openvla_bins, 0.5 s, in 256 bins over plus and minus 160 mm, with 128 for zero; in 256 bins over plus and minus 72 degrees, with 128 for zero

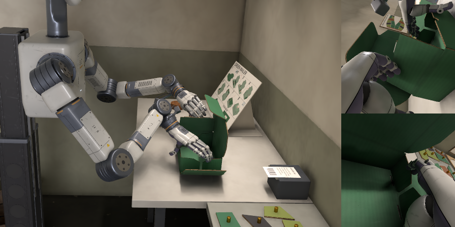R 77 175 1552, 10 96 27, 87 5 -49, 96, tips 15 -37 106, 21 131 107, 4 131 108, -12 131 105, -31 125 84. L 116 21 1745, 62 79 -1, -6 6 100, 72, tips 15 -3 124, 21 -89 125, 4 -92 125, -13 -92 121, -28 -93 108. Base. Camera 745, 5 -94 -35

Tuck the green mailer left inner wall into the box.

128 128 128 128 128 128 255 128 128 128 128 127 128 128 128 128 128 128 128 128 128 128 131 133 122 129 128 123 135 128 118 128 128 139 128 128 137 128 128 138 128 128 137 129 128 128 128
